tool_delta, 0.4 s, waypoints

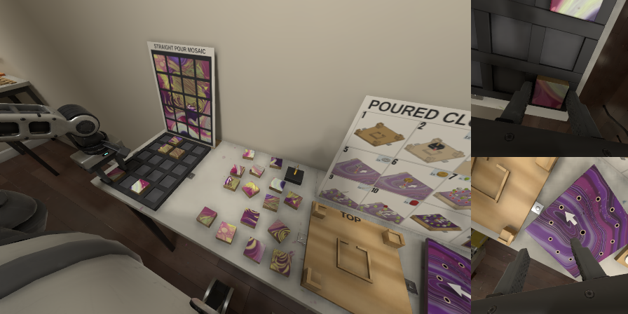R 402 301 13, 0 100 0, 95 0 32, 58. L -403 400 341, -16 98 8, -43 0 -90, 49. Base. Head 25 44. Camera 433, 0 69 72, 100 0 0

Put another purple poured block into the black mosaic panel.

R499500500500499501500 L561501459504508532500 B500500500 E499500
